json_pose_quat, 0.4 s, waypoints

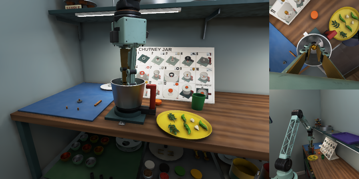R 727 -212 109, 0 0 -100, -89 46 0, 25. Camera 416 180 266, 55 -78 -30, -81 -58 1
{"arm": {"position": [0.727, -0.212, 0.109], "rotation": [0.000, -0.520, 0.854, 0.001], "gripper": 0.025}}

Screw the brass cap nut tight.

{"arm": {"position": [0.728, -0.213, 0.109], "rotation": [0.000, -0.354, 0.935, 0.001], "gripper": 0.016}}
